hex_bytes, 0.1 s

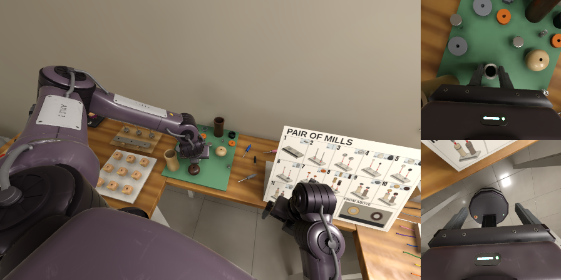R 222 586 155, 0 100 0, 84 0 -55, 110. L -60 643 460, 1 89 45, 100 0 -1, 34. Base. Head 33 49. Camera 676, 0 76 65, 100 0 0

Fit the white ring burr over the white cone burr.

8008008008008008000008168007DA800800800B9A800800800800800
